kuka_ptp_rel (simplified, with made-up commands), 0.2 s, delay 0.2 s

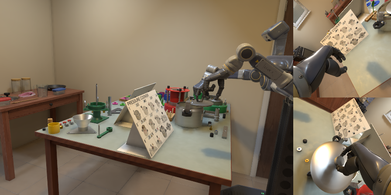R joints 30 86 -82 102 74 -64 22, 467 11 195, 0 0 -100, 62 78 0, 20, tips 16 23 124, 18 71 126, 6 45 62, -11 43 56, -22 41 51. L joints 99 87 -57 90 100 -88 -19, 380 493 312, 0 0 -100, -98 21 0, 21, tips 15 -29 124, 24 -65 125, 6 -65 126, -10 -40 66, -22 -39 60. Torso joints 559. Base. Camera 369 1457 493, 32 -92 -21, -94 -33 4

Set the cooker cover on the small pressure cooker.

R: PTP_REL {A1 -1.71, A2 -0.07, A3 0.45, A4 -5.05, A5 1.43, A6 0.34, A7 -3.81}
R: GRIP(4.6)
L: PTP_REL {A1 0.07, A2 -0.02, A3 0.03, A4 0.06, A5 0.03, A6 -0.02, A7 -0.01}
L: GRIP(21.1)
